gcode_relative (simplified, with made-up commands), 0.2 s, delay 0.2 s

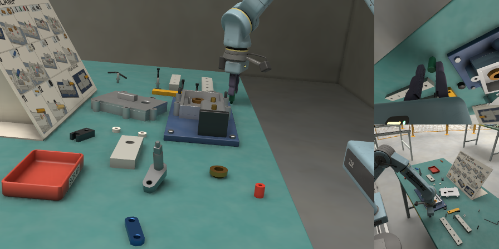R 467 -280 41, 0 0 -100, 34 94 0, 23. Base. Camera 571 902 317, 1 -95 -31, -100 -4 8

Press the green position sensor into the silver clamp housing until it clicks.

G91 G1 X-0.1 Y0.0 Z-0.6 A0.0 B0.0 C0.0 S9.4
